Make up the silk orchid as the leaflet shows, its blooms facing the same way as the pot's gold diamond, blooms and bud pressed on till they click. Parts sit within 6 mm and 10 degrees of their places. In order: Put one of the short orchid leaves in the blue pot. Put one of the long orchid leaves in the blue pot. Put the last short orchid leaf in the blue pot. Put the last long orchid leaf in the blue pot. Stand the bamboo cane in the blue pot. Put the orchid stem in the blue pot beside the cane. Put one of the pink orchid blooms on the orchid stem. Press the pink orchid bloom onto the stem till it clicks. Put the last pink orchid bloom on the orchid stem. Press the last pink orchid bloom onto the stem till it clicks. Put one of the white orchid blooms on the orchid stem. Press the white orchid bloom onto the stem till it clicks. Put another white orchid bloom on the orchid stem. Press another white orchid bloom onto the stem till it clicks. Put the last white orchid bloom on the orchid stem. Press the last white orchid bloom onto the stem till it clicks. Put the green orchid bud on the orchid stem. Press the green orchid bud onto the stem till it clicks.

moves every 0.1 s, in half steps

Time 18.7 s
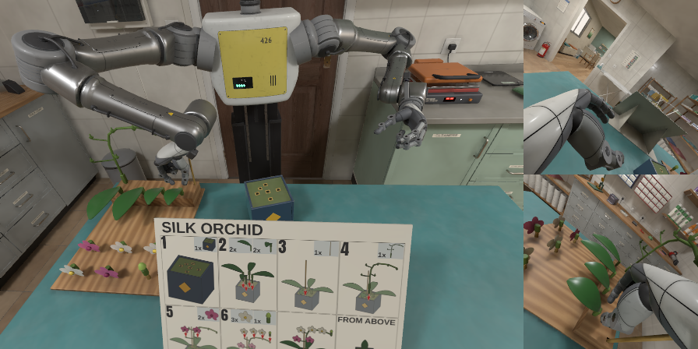C540 R430626398500600506400500508009t516532634i516569635m507547581r489544572e382537397 L584599407413526459457500590061t512488634i525410635m506411635r489456571e634572536

R502526493
R500530494
R499528496
R497520499498500501500
R498510501
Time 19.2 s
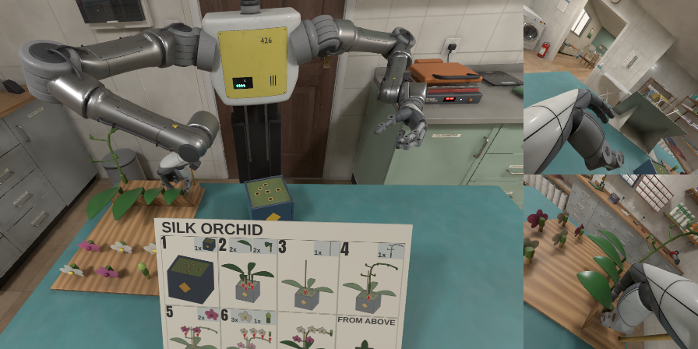C540 R430632397500600506400499508009t516532634i516569635m507547581r489544572e384542395 L584599407413526459457500590061t512488634i525410635m506411635r489456571e634572536

hold
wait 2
Rt501505500i500498500
Rt501506500i500497501
Rt501506500i500496500
Rt501505500i501495500
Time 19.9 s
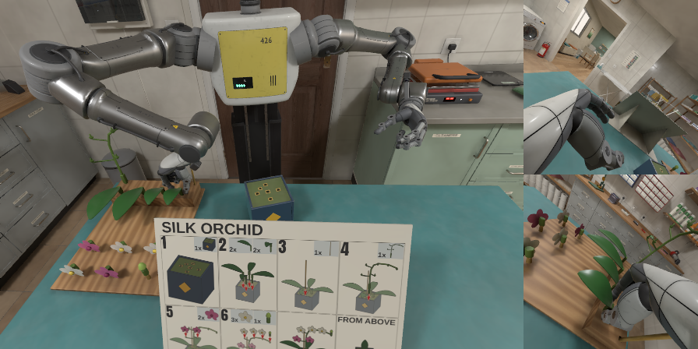C540 R430633397500600506400499508004t516537634i516567636m507547580r489544572e384542395 L584599407413526459457500590061t512488634i525410635m506411635r489456571e634572536

Rt500500499i501494500
Rt500500499
Rt500505499i500497499
Rt502515496i502490496m500500497r500500498
Rt503523492i503482492r500500497
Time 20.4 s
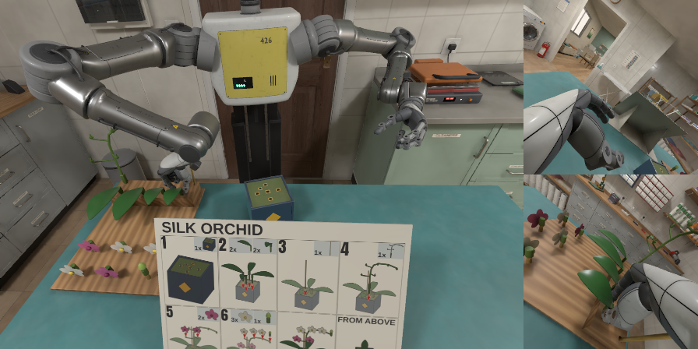C540 R430633397500600506400499508000t517538634i517562636m507547580r489544571e384542395 L584599407413526459457500590061t512488634i525410635m506411635r489456571e634572536

Rt503524491i504479491m500500496r500500497
Rt503523491m500500497r500500497
Rt502523491m500500497r500500497
Rt502523491m500500497r500500497
Rt503523491m500500497r500500497
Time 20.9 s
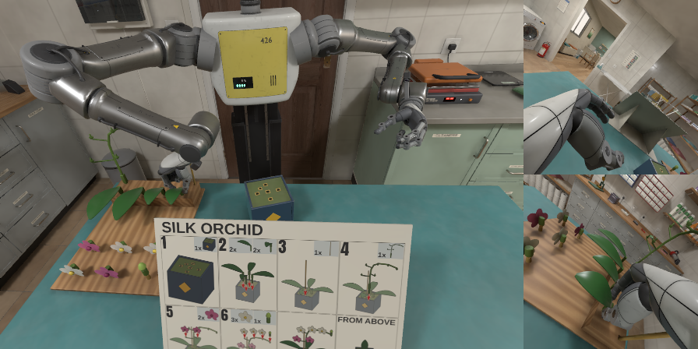C540 R431633397500600506400499508000t517539634i521562635m507547574r489544566e385542395 L584599408413526459457500590061t512488634i525410635m506411635r489456571e634573536

Rt503523491m500500497r500501497
Rt503523491m500500497r500501497
hold
R496492499t504523491m500500497r500501498
R496480499
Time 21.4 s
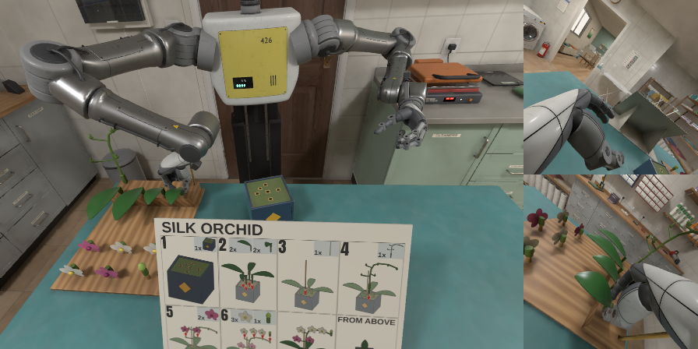C540 R431632397500600506400499508000t517539634i521561635m507547570r489545562e384542395 L584600407413526459457500590061t512488634i525410635m506411635r489456571e634573536

R496464499
R498450501m500501499r500501499
R498446501500502500500e496456508
R500454500500504500500e506450505
R507466496500512500500e513460500
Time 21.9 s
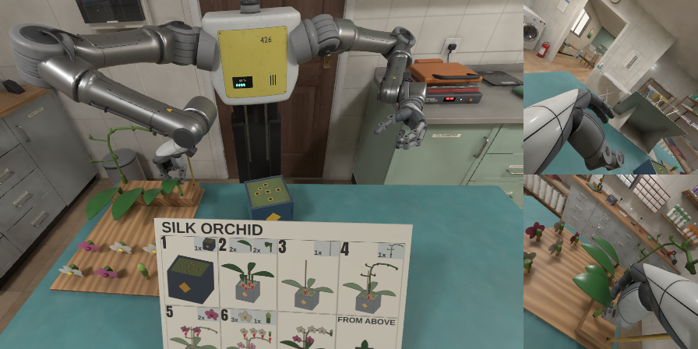C540 R431622396500600506400500510000t517540634i521562635m507548568r489546561e384533397 L584599407413526459457500590061t512488634i525410635m506411635r489456571e634572536

R515478489500522500500e515482495
R524482482500530500500
R531484480500536500500t506523491i500479490
R538484482500540500500t506523491
R541484483500540500500t507523491
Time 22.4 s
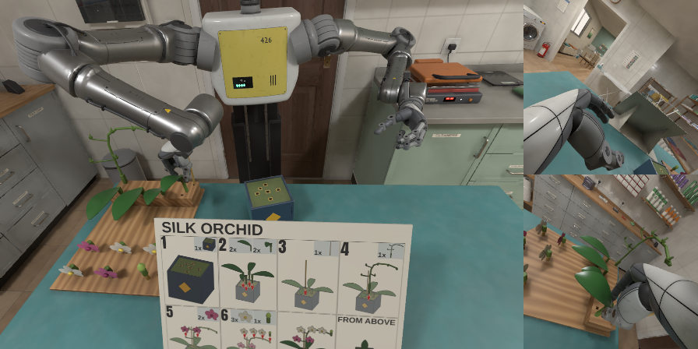C540 R438617392501600506407499537000t517540634i518562635m507548568r489546561e389531394 L584600407413526459457500590061t512488634i525410635m506411635r489456571e634572536

R541484485500540500500t507523491i503480491
R542484487502540499500t506523491
R541484489499540498500t506523491
R539484492499540498500t507522491
R538486494499540498500t507522491
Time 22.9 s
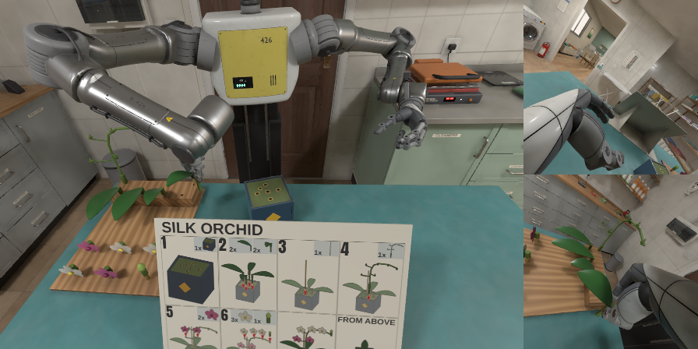C540 R448613388503600505424499565000t517540634i517562635m507548568r489546561e395534391 L584600407413526459457500590061t512488634i525410635m506411635r489456571e634572537

R539486496500540500500t507522491
R537484499500540500500t506522491
R537484499499540498500t506522492e511498496
R536486501499540498500t506522492
R535486504499540498500t506522491i504479491
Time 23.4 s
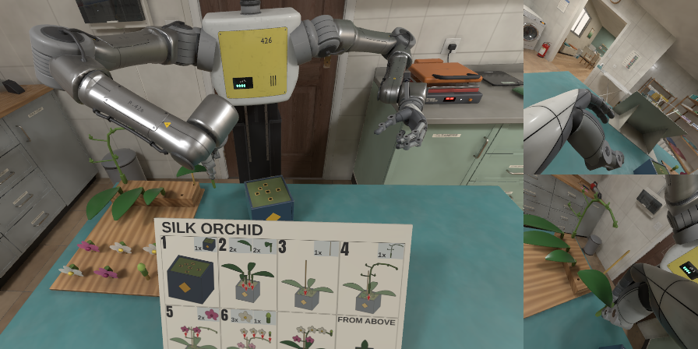C540 R460609387504600504456498590000t517541634i517563635m507548568r489546561e398534390 L584600407413526459457500590061t512488634i525410635m506411635r489456571e634573537

R533484506499540498500t506522491
R533486506501542497500t506522491
R533486506502542499500t506521492i502478491
R532488507500540500500t506521492e494514500
R530486509499540498500t506521492e489508504
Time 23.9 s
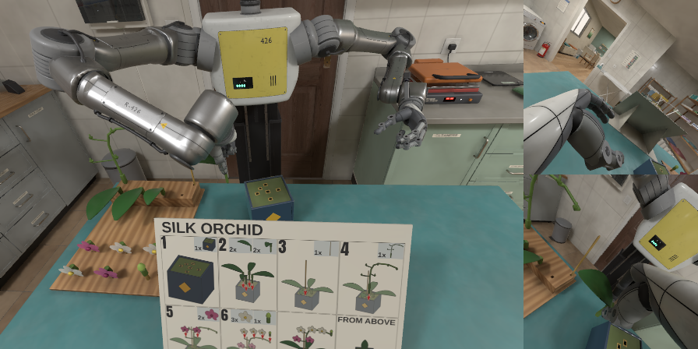C540 R470606388504600502492498600000t517541634i517563635m507548568r489546561e397535390 L584599407413526459457500590061t512488634i525410635m506411635r489456571e634572537

R528488510499540498500t506521492e487506504
R528488510499540498500t506521492e487502504
R528488510499540498500t506521492e487496506
R526490511499540498500t506521492
R526490511499540498500t506521492
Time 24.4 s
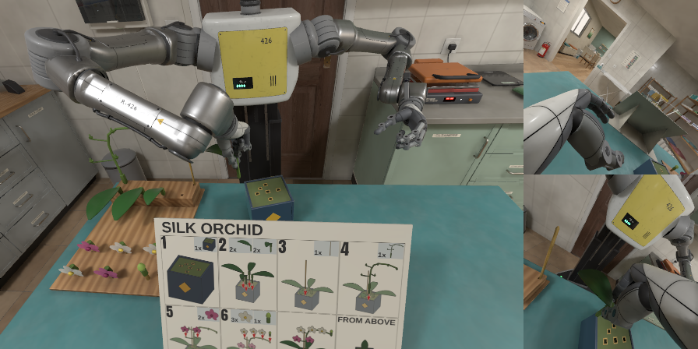C540 R478603390505600500528498596000t517541634i517563635m507548568r489546561e394535391 L584600407413526459457500590061t512488634i525410635m506411635r489456571e634573537

R526490511501540497500t506521492
R524492509499540498500t506521492
R521494508499540498500t506521492
R521494508499540498500t506521492
R523496507499542498500t506521492
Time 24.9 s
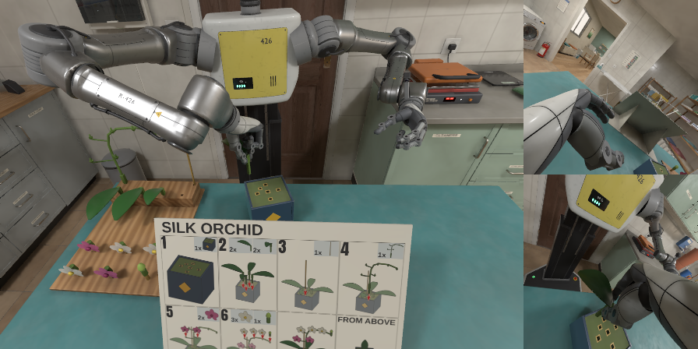C540 R485601392505600499561498579000t517541634i517563635m507548568r489546561e391533393 L584599407413526459457500590061t512488634i525410635m506411635r489456571e634573537

R521496506499540498500t506521492
R520498504499540498500t506521492
R518502505499540498500t506521492
R518504503500540500500t506521492
R516506499500540500500t506521492
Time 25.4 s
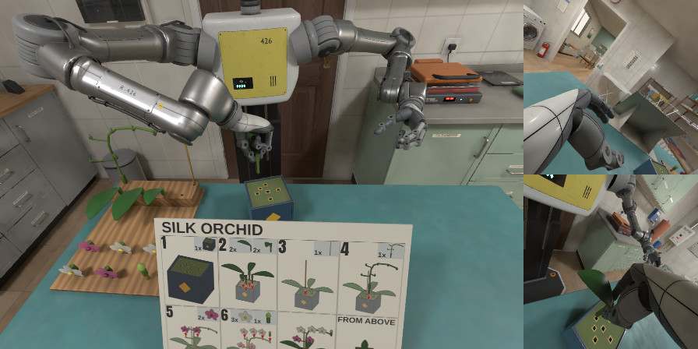C540 R491602392503600497585498552000t517541634i517563635m507548568r489546561e389529395 L584599407413526459457500590061t512488634i525410635m506411635r489456571e634573537

R516508497499540498500t506521492
R515512495497540499500t506521492
R511514496497538499500t506521492
R508516498499532498500t506521492e517468501
R504516499500524500500t506521492e521466500
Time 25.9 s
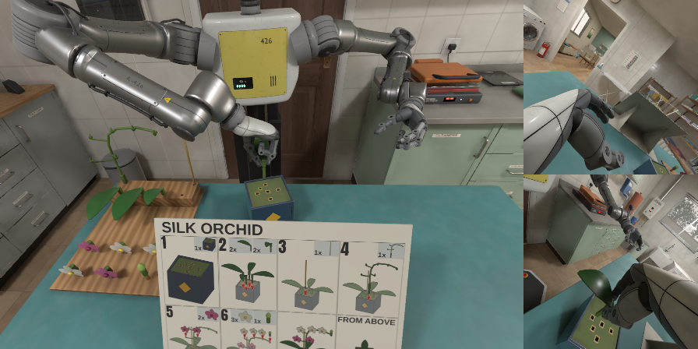C540 R495605391503600496598498520000t517541634i517563635m507548568r489546561e392521396 L584599407413526459457500590061t512488634i525410635m506411635r489456571e634573536

R500512500500516500500t506521492
R498508501t506521492
R497504503497502499500t506521492
Rt506521492
R499498503t506521492
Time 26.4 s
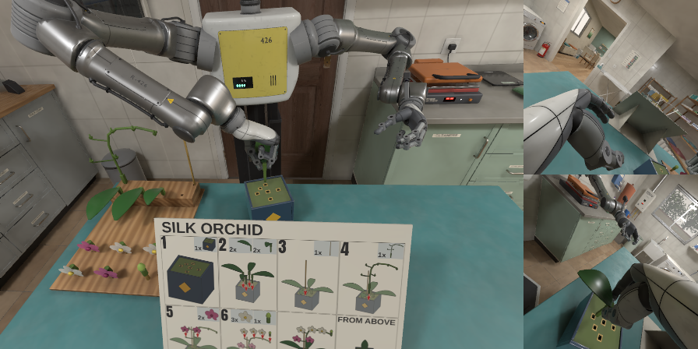C540 R495607390503600496599498513000t517541634i517563635m507548568r489546561e394518396 L584599407413526459457500590061t512488634i525410635m506411635r489456571e634573536

Rt506521492
R498498501502498499500t506521492
R496500501502494499500t506521492
R496504499504492499500t506521492
R496506501504490499500t506521492
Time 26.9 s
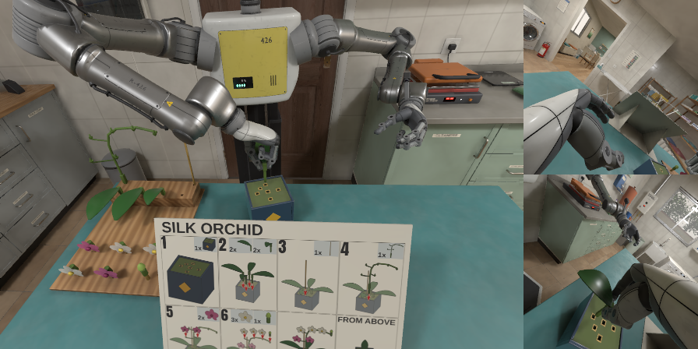C540 R495608390503600497599497516000t517541634i517563635m507548568r489546561e393521395 L584599407413526459457500590061t512488634i525410635m506411635r489456571e634572536

R496508501504492499500t506521492
R498510501502494499500t506521492
R499512503t506521492i504477490
R499510503t505521492
R497510503t506521492
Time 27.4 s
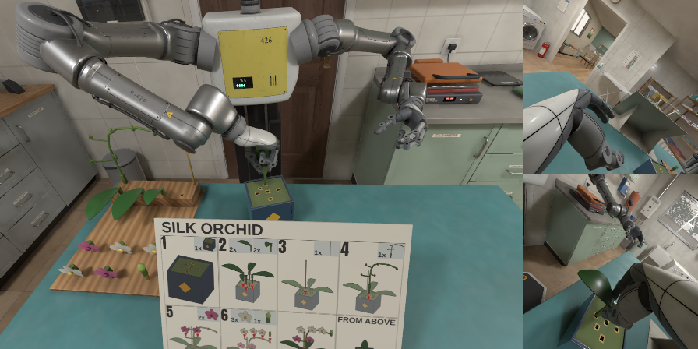C540 R496611390503600499598497520000t517541634i518563635m507548568r489546561e393526394 L584599407413526459457500590061t512488634i525410635m506411635r489456571e634572536

R496510501t506521492
R496510501t506521492
R498510501t506521492
R499510503t506521492
R499510503t506521492
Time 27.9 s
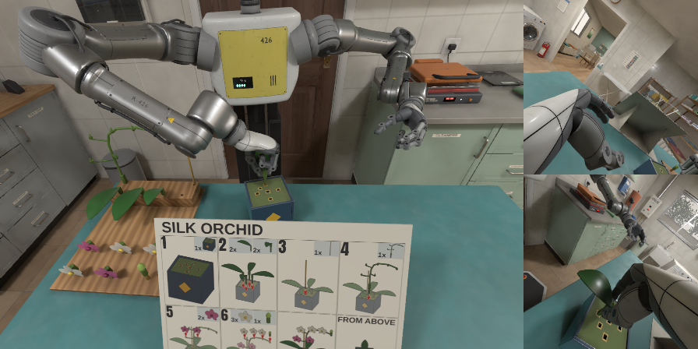C540 R495614390503600499598497520000t517541634i518563635m507548568r489546561e393528393 L584599407413526459457500590061t512488634i525410635m506411635r489456571e634572536

R499510503t506521492
R496510501t506521492
R496510501t506521492
R499510503t506521492
R499510503t506521492
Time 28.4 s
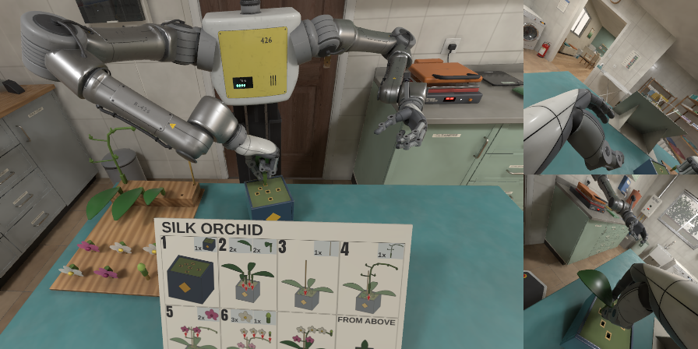C540 R495617390503600499598497520000t517541634i518563635m507548568r489546561e394530393 L584599407413526459457500590061t512488634i525410635m506411635r489456571e634572536

R499510503t506521492
R497510503t506521492
R497510503t506520492
R498508501t506520492
R498508501t506520492
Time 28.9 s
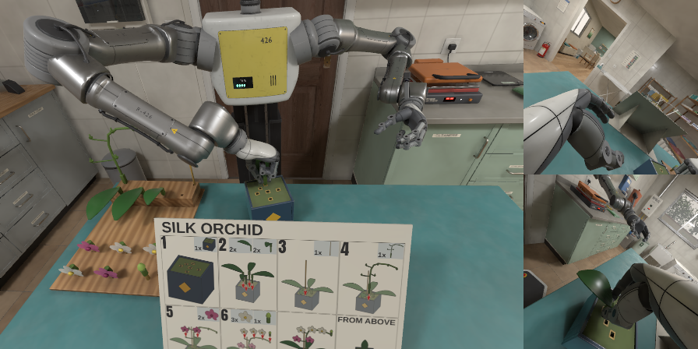C540 R495620390503600499598497520000t517541634i518563635m507548568r489546561e394531392 L584599407413526459457500590061t512488634i525410635m506411635r489456571e634572536

Rt506521492
R497502503t506521492
Rt506520492
Rt506520492
Rt506520492
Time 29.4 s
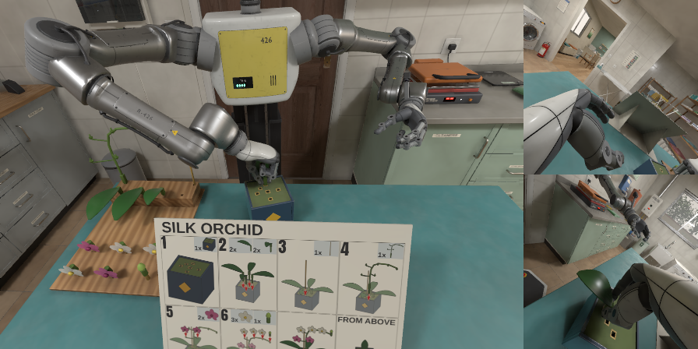C540 R495620390503600499598497520000t517540634i518563635m507548568r489546561e394532392 L584600407413526459457500590061t512488634i525410635m506411635r489456571e634572536

Rt503511497i502488496
Rt500500501i500499500
Rt500499500i500501500
hold
Rt500500499i500500499
Rt500499500i500501500
Rt499495500i499505500m500500501r500500501
Rt499492500i499506500m500499505r500498505
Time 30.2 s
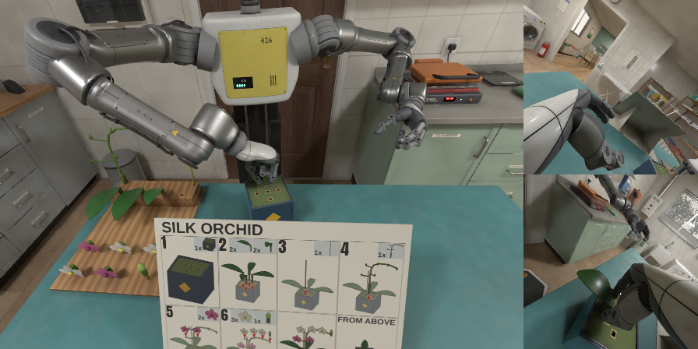C540 R495621390503600499598497520005t516536634i517568635m507548569r489546561e394532392 L584599407413526459457500590061t512488634i525410635m506411635r489456571e634572536

Rt499494500i499504500m500499504r500499506
Ri499500500m500499508r500499506
Rr500499506
Rm500500505
R500496500t500501500
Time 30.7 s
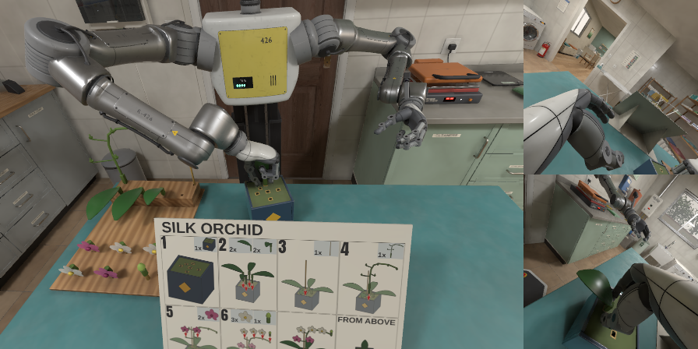C540 R495621390503600499598497520010t515531634i516569636m507547578r489544570e394532392 L584599407413526459457500590061t512488634i525410635m506411635r489456571e634572536

R499490498m500500502
R501486496m500500502r500500501
R501486496
R501488497
hold
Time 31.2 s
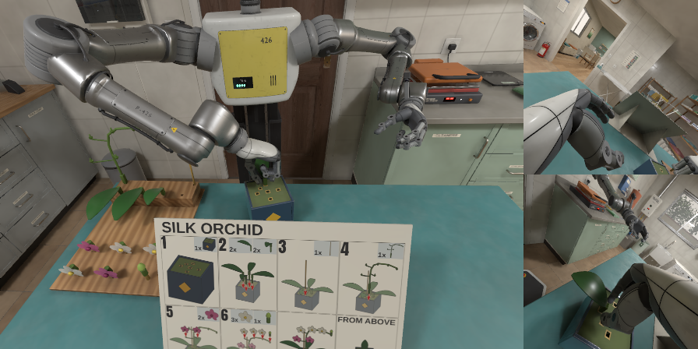C540 R496618389503600499598497520009t516532634i516569635m507547580r489544571e394531392 L584599407413526459457500590061t512488634i525410635m506411635r489456571e634572536

R498498501
hold
hold
R497490499499496498500
R496482495499490496500
R491474490499480496500
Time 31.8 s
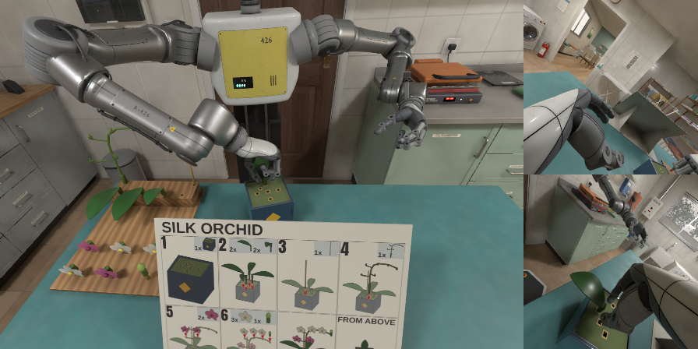C540 R496616388505600499597496523009t516532634i516569635m507547580r489544572e393532392 L584599407413526459457500590061t512488634i525410635m506411635r489456571e634572536

R482468489500472494500
R472468490499466492500
R460472492499464492500
R452476494501462491500
R448478493501462491500
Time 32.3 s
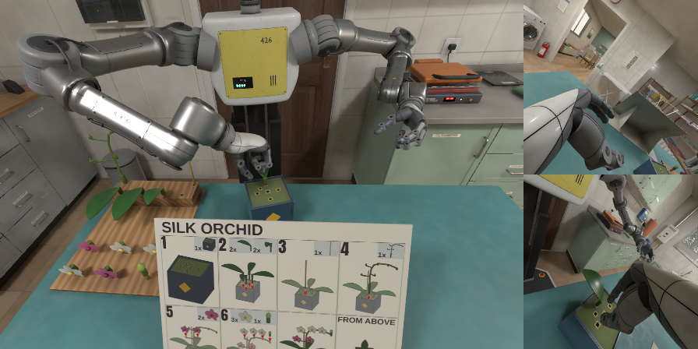C540 R488609385511599501585490551009t516532634i516569635m507547580r489544572e385539395 L584599407413526459457500590061t512488634i525410635m506411635r489456571e634572536

R444482495501460491500
R440486496499460492500
R438490496499460492500
R437492499501460491500
R435492500502460493500
